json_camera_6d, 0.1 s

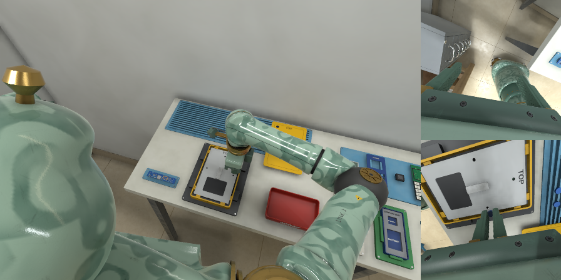R 80 91 791, 2 59 80, 31 -77 56, 9. L -431 50 734, 1 58 81, 99 10 -9, 110. Base. Camera 751, -1 -58 -81
{"right": {"position": [0.080, 0.091, 0.791], "rotation": [-0.950, -0.243, 0.198, 0.313, -0.767, 0.561], "gripper": 0.009}, "left": {"position": [-0.431, 0.050, 0.734], "rotation": [0.140, -0.805, 0.577, 0.990, 0.105, -0.093], "gripper": 0.110}, "base": [0.000, 0.000, 0.000]}

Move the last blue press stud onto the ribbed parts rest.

{"right": {"position": [0.103, 0.066, 0.803], "rotation": [-0.950, -0.243, 0.198, 0.313, -0.767, 0.561], "gripper": 0.000}, "left": {"position": [-0.430, 0.050, 0.735], "rotation": [0.140, -0.804, 0.578, 0.990, 0.105, -0.093], "gripper": 0.110}, "base": [0.000, 0.000, 0.000]}
